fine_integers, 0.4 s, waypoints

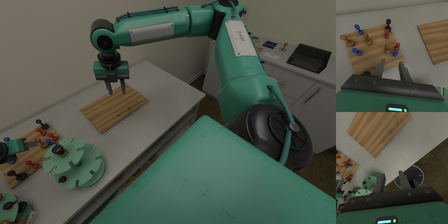R 545 -208 306, 7 8 -99, -55 -83 -11, 39. L 707 180 145, 52 -24 -82, -41 -91 1, 40. Base. Camera 110 -55 682, 44 -45 -78, -71 -70 0
54527,-20809,30582,-29090,8866,-674,3880,70652,17995,14548,28139,-5947,8824,4017,0,0,0

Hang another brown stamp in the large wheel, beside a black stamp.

54502,-20751,30611,-29083,8863,-667,3880,75743,17939,12548,28696,-4755,9062,4017,15,30,-2
